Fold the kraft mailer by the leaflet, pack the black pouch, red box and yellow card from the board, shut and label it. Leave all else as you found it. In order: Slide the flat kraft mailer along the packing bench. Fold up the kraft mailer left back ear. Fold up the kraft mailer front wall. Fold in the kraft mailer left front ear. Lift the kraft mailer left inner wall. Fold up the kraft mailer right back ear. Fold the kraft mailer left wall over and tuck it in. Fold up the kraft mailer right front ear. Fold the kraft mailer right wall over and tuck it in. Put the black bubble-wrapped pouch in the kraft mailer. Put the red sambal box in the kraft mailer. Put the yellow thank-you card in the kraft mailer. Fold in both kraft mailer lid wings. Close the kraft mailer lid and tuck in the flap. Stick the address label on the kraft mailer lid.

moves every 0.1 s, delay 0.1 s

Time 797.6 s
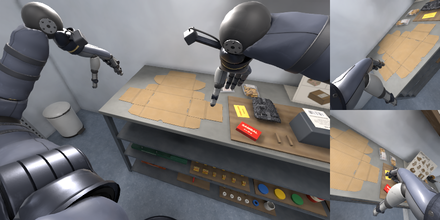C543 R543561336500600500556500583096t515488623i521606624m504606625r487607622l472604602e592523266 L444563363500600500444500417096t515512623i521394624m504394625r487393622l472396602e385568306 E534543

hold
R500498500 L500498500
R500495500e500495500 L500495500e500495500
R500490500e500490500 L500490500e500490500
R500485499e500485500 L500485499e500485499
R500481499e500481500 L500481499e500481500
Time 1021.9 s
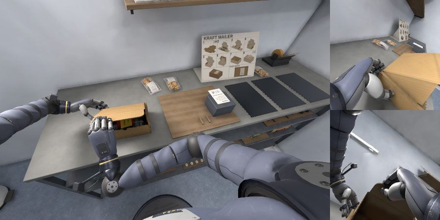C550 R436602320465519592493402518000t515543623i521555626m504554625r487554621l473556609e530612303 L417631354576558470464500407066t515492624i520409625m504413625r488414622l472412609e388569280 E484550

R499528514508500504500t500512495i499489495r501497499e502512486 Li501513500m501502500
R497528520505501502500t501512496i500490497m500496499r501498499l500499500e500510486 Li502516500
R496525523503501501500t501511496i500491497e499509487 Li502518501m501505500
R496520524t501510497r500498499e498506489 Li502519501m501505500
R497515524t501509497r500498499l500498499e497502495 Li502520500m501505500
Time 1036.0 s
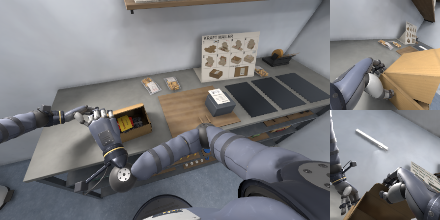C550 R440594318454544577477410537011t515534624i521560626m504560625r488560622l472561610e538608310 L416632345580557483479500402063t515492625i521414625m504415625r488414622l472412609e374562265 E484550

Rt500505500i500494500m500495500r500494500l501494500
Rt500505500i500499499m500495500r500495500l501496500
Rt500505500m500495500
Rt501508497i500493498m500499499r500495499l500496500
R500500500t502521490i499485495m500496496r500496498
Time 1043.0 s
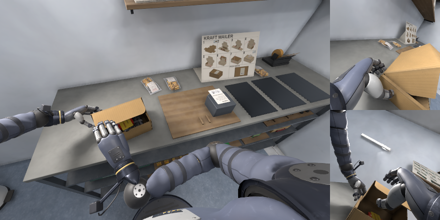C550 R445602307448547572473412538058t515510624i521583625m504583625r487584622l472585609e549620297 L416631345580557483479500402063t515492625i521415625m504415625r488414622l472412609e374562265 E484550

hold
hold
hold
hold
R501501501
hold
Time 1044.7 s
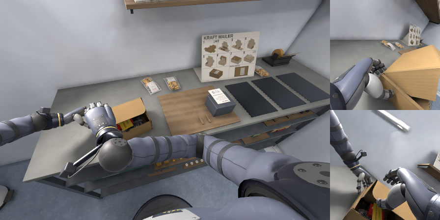C550 R439596319467582547452443567058t515510624i521583625m504583625r487584622l472585609e531612304 L416631344581557489486500401063t515492625i521414625m504415625r488414622l472412609e371561260 E484550

R489501519487500491500e486473520
R492513516490500493500e497479517
R495524511492501495500e506483516
R497530507492501495500e506489511
R498531504491500494500e502498502
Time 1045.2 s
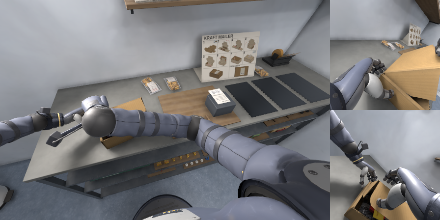C550 R434600327481594527446467577058t515510624i521583625m504583625r487584622l472585609e527599314 L416631344581557489486500401063t515492625i521414625m504415625r488414622l472412609e372561260 E484550

R498529505492500495500e501504497
R497525506495500497500t500501500
R497522506
R498521505502500501500
R502520498507500504500t501505500i500497500m500499500r500494500l500495500 L500500500
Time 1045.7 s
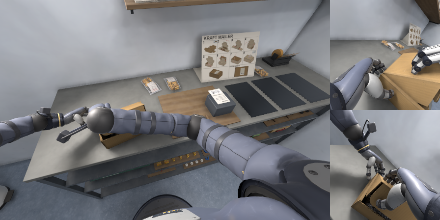C550 R433615329489598516444480580061t515507624i521584625m504584625r487584622l472585609e527600314 L416632344581557489486500401063t515492625i521414625m504415625r488414622l472412609e371561261 E484550

R506518491510500507500t501510500i500495500m500497500
R505512492507500505500t500510500r500496500
Rt500508500
Rm500495499r500499500
hold
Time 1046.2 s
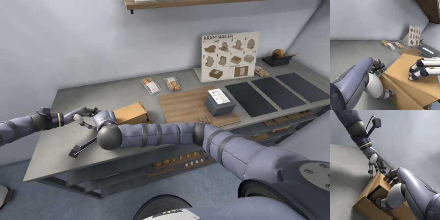C550 R434621327481594528446467577059t515511625i521584625m504585625r487579622l472580609e533606311 L416631343581557489486500401063t515492625i521414625m504415625r488414622l472412609e371561261 E484550

hold
Rt499506500
R505499497499499499500
R512495492498498499500
R514497489497499498500t500504499m501497500
R513505489496500497500l500499500
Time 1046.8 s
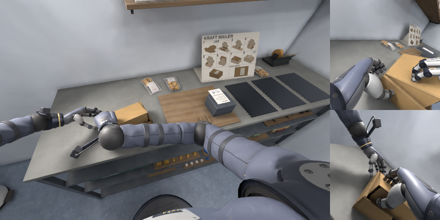C550 R436620326482595526445468577056t515512625i521583625m504583625r487578622l472580609e535606311 L416632343581557489486500401063t515492625i521414625m504415625r488414622l472412609e372561260 E484550

R509513490496499497500l500498500e506503499
R505517493497499497500m500498500
R502518496497500498500t500499500i500501500m500499500r500503500l500501500
R502518496497500498500r500505500l500507500
R501515497498500498500i500498500m500496500r500499500l500498500
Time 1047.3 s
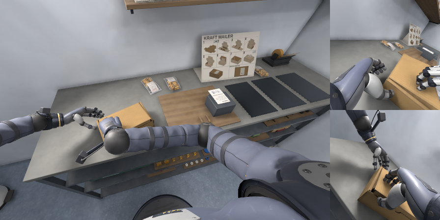C550 R440626321485597521443475578054t515513624i521581625m504584625r487579622l472579609e538608310 L416631343581557489486500401063t515492625i521414625m504415625r488414622l472412609e371561260 E484550

Rt500499500i499500500m500498500r500503500l500504500
Rt500498501i500501501
Rm500498501
hold
R500495500t500510500i500491500m500491500r500491500l500492500 L491498499
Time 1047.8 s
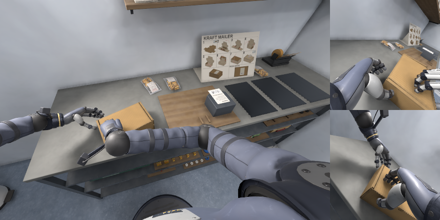C550 R440628321486597520443476578058t515511625i521583626m504585625r487583622l472585610e538609310 L415631344581557489486500401063t515492625i521414625m504415625r488414622l472412609e371561261 E484550

R500475500t500512500i500489500m500488500r500488500l500489500 L477492497
R506461506500501500500t500511500i500488500m500488500r500488500l500490499e495485512 L468485492
R518465515503503501500t501504499i500497499m500499500r500495500l500494500e509486514 L468480487
R530478524506505503500t501516496i500491498m500496499r500497500e525492511 L476474481
R538489530508507504500t500502499i500497499m500498499e537497508 L486468476
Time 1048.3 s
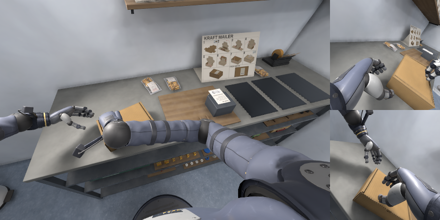C550 R446615325486596523445473579033t515524624i521570625m504574625r487570622l472573609e542604315 L403624339581557489487500401063t515492625i521414625m504415625r488414622l472412609e368556253 E484550

R541494533509507504500t501511498i500492499m500494499e542498505 L491465472e486483461
R541496533509507503500t500494502i500503501m500498501e544498502 L491464470
R540497533509507503500t500503500i500499500m500499500e543497499 L492472476
R540497533509508504500t499493502i500504501m500500501e543496497 L497487489
R541497534508508504500e542494495
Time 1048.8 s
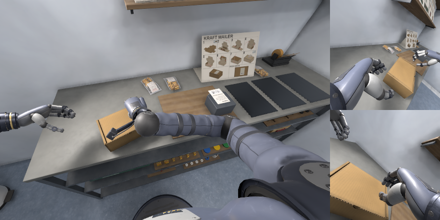C550 R466611342484591539457458580023t515529624i521566625m504569625r487569622l472572610e561603316 L397608326581558490487500401063t515492625i521414625m504415625r488414622l472412609e362549237 E484550

R541497535508507504500e541493493
R541498534509507504500t500498500i500501500e540493491
R540497533509507504500e537492490
R540497533509507503500e533491489
R541497534509508503500e530491488
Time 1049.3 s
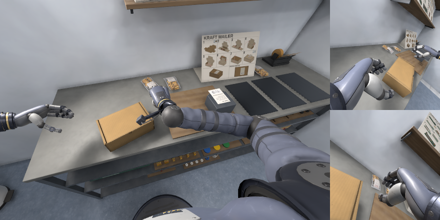C550 R488609361483582555472443577029t515525625i521569625m504569626r487569622l472572610e583599312 L397608325581557489486500401063t515492625i521414625m504415625r488414622l472412609e362548236 E484550

R541497534509508504500e528492488
R540497534509507504500e525492488
R531497525507505503500e517494491
R515499511
R503500502501501500500
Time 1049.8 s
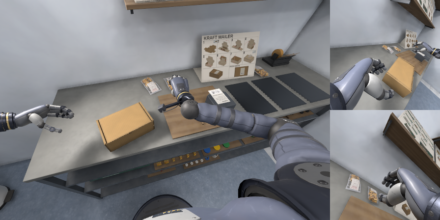C550 R510607380487571569486429569029t515525625i521569625m504569626r487569622l472572610e598594305 L397608325581557489486500401063t515492625i521414625m504415625r488414622l472412609e362549236 E484550

L499500500
hold
hold
hold
R500500500 L500499500
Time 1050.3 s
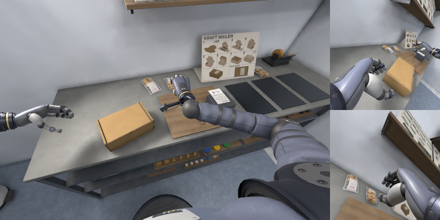C550 R510607380487570570486429569029t515525625i521569625m504569626r487569622l472572610e598594305 L397608326581557489486500401063t515492625i521414625m504415625r488414622l472412609e362549236 E484550

hold
hold
hold
Re498507496
Re494519488
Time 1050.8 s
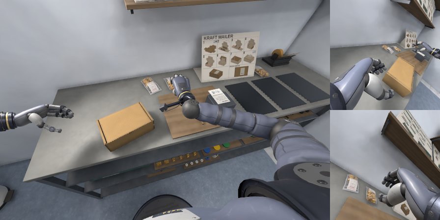C550 R510607380487570570486429569029t515525625i521569625m504569626r487569622l472572610e597595305 L397608326581557489486500401063t515492625i521414625m504415625r488414622l472412609e362548236 E484550

R499500500e490528482
Re487531480
Re484532478
Re481531476
Re478530476
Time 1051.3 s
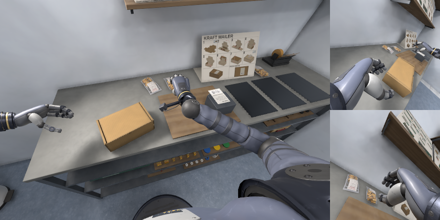C550 R510607380487571569486429569029t515525625i521569625m504569626r487569622l472572610e592608296 L397608326581557489486500401063t515492625i521414625m504415625r488414622l472412609e362549236 E484550

Re474529475
Re471528475
Re468525475
Re465523475
Re463519476
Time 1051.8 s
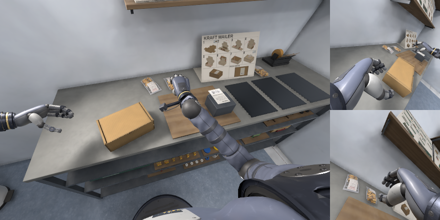C550 R510607380487571570486429569029t515525625i521569625m504569626r487569622l472572610e577624283 L397608326581557489486500401063t515492625i521414625m504415625r488414622l472412609e362549236 E484550

Re461516477
Re467511482
hold
L501500501
hold
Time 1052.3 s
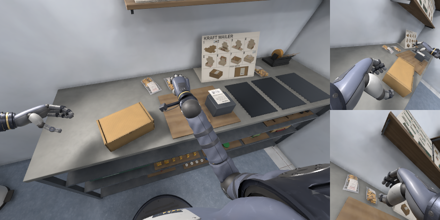C550 R510607380487571570486429569029t515525625i521569625m504569626r487569622l472572610e561631273 L397608326581557489486500401063t515492625i521414625m504415625r488414622l472412609e363549237 E484550

hold
R501500500500501500500
R507501501501508499500e493502497
R513502502503515499500e491502497
R515503503503518498500e493501499
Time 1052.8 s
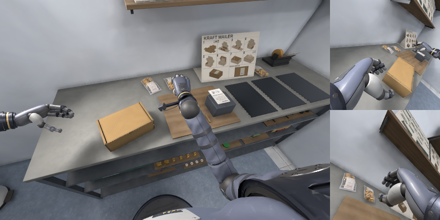C550 R512608381494570571492428569029t515525625i521569625m504569626r487569622l472572610e560631273 L397608326581557489486500401063t515492625i521414625m504415625r488414622l472412609e362548237 E484550

R516503504503519498500e495499504
R516503505504519498500e497498509
R516502505504519498500e500496513
R516502505503519498500e502494517
R516503505503518498500e503493520
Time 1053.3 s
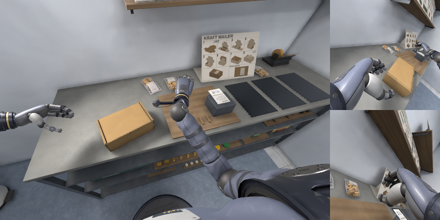C550 R523609383525564573515423562029t515525625i521569625m504569626r487569622l472572610e558630278 L397608326581557489486500401063t515492625i521414625m504415625r488414622l472412609e362549237 E484550

R517503505503518498500e503492522
R516503506503519498500e501490524
R516503506503519498500e497490523
R516503506503518498500e491492518
R516503506502518498500e491491519
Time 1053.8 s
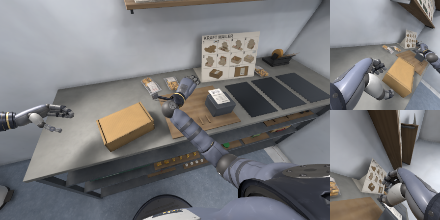C550 R532610386549559565531419550029t515525625i521569625m504569626r487569622l472572610e558626287 L397608326581557489486500401063t515492625i521414625m504415625r488414622l472412609e362548237 E484550

R516503505502519498500e490490520
R517502506503519498500e486491517
R517503506503518498500e483491515
R517503506503518498500
R517502506503519498500
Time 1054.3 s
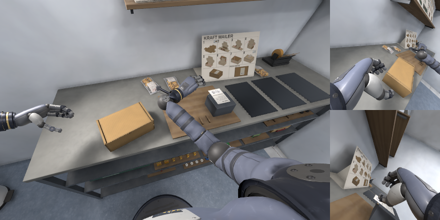C550 R543612388572553544544415530029t515525625i521569625m504569626r487569622l472572610e550620298 L397608326581557489486500401063t515492625i521414625m504415625r488414622l472412609e362548237 E484550

R517502507503519498500e478487516
R516503506503517498500
R509502503502510499500
R503500501
hold
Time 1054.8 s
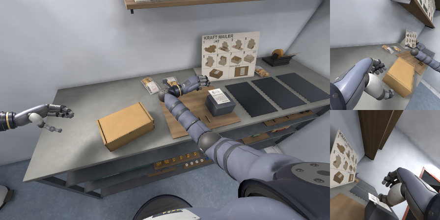C550 R550613390582549528547413515029t515525625i521569625m504569626r487569622l472572610e543614304 L397608326581557489486500401063t515492625i521414625m504415625r488414622l472412609e363548236 E484550

hold
R504517502
R507534503 L500500500
R511537504
R515529506
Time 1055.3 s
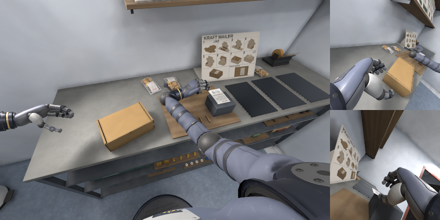C550 R553624391582549528547413516029t515525625i521569625m504569626r487569622l472572610e542615304 L397608326581557489486500401063t515492625i521414625m504415625r488414622l472412609e362548236 E484550

R520516506
R522505507
R522501507
R519500507
R511500504
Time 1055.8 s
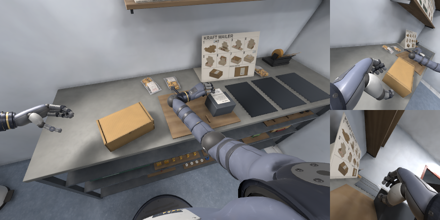C550 R563628395582549528547413516029t515525625i521569625m504569626r487569622l472572610e546614305 L397607326581557489486500401063t515492625i521414625m504415625r488414622l472412609e362548237 E484550

hold
hold
R500499499
hold
hold
Rt500505500i500496500m500495500r500495500l501496500
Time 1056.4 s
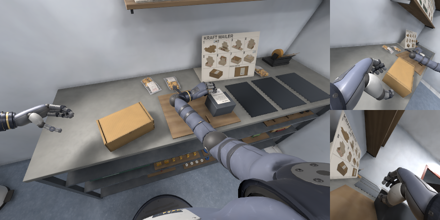C550 R565628395582549528547413516029t515525625i521569625m504569626r487569622l472572610e547614305 L397607326581557489486500401063t515492625i521414625m504415625r488414622l472412609e362548237 E484550

Rt500506500i500495500m500494500l501495500
Ri500495500m500494500r500495500l500494500
Rt500505500i500495500m500494500r500495500l500494500
Rt500505500i500495500m500494500r500495500l500494500
Rt500505500i500495500m500494500r500494500l500494499
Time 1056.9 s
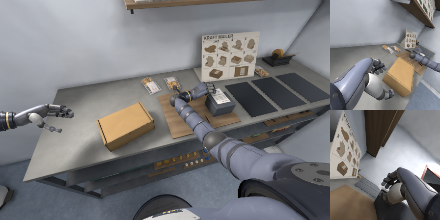C550 R565628395582549528547413516014t515532625i521562625m504560626r487562622l472564610e547614305 L397607326581557489486500401063t515492625i521414625m504415625r488414622l472412609e362548237 E484550

Rt500505500i500495500m500494500r500494500l500494499
Rt500505500i500495500m500494500r500494500l500494500
Rt500505500i500494500m500498499r500494500
Rt500506500i500494500l500496500
Rt500503499i500498499m500496498r500494500l500494500
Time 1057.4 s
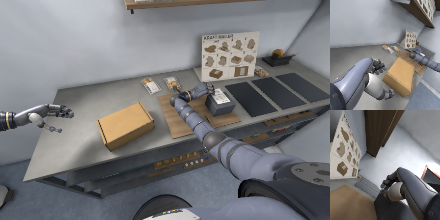C550 R565628395582549528547413516002t515538625i521554626m504555626r487553622l472555609e547614305 L397607326581557489486500401063t515492625i521414625m504415625r488414622l472412609e363548237 E484550

Rt501509497i500496498m500495499r501497499
Rt502514494i499494496m500494498r501495498
Rt502515494i499493497r501495498
Rr501495498
Rm501494498
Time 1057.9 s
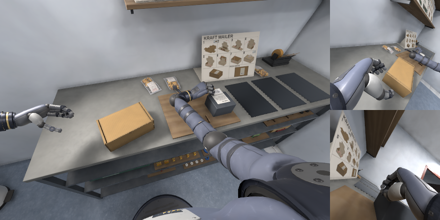C550 R565628396582549528546413516000t515541624i521553625m503553626r487552623l472550609e547614305 L397607326581557489486500401063t515492625i521414625m504415625r488414622l472412609e362548237 E484550

hold
Rt501512496
hold
R500501500
R501494499
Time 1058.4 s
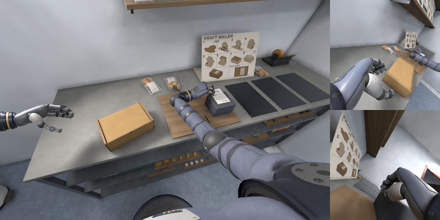C550 R565627396582549528546413516000t515540624i521553625m504553626r487552623l472550609e548614305 L397607326581557489486500401063t515492625i521414625m504415625r488414622l472412609e362548237 E484550

R501486498
R501478497
R500472495
R501467494
R502465493500501500500
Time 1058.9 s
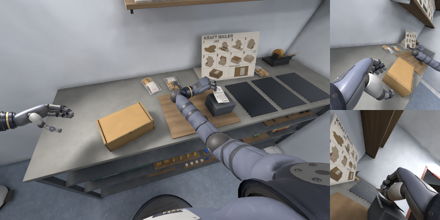C550 R565615393582550528547413516000t515541624i521553625m504551626r488548621l472550609e552616304 L397607326581557489486500401063t515492625i521414625m504415625r488414622l472412609e362548237 E484550

R503464493
R503467493
R501480495
R500493498
hold
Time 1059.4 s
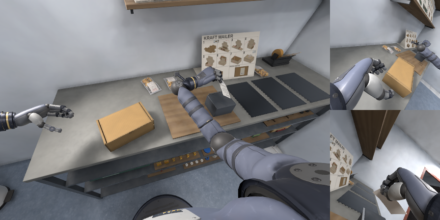C550 R566602390582550528547413516000t515541624i521553625m504551626r488548621l472550609e555615304 L397607326581557489486500401063t515492625i521414625m504415625r488414622l472412609e362548237 E484550

L500500500
R499500500500499500500 L501500500t500496500i500506501m500504500r500504500l500505500
R491500495500492500500 L504500501501501502500m500505500r500505500l500506500
R482500490499484500500 L507500502503501504500t500495500i500505500m500505500r500505500l500505500
R479499488499481500500 L509500503504501504500t500496500i500505500m500505500r500505500l500506500
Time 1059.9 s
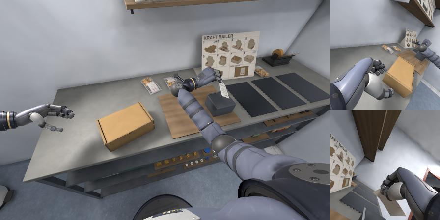C550 R563602389580550534546413520000t515541624i521553625m504551626r488548621l472550609e556616302 L398608326580559489485501401055t515489625i521420626m504419625r488418622l472417609e363548237 E484550

R479498488499481501500 L509500503504501504500t500496500i500505500m500505500r500505500l500506500
R478499489499481501500e518508482 L509500503504501505500t500496500i500505500m500505500r500505500l500506500
R479500489499481501500 L508500504504501505500t500496500i500506500m500505500r500505500l500506500
R479500489499481500500 L509500504503501504500t500496500i500506500m500505500r500505500l500506500
R479499489499481500500m500498498r499500500 L509500503503501504500t500495500i500506500m500505500r500505500l500505500
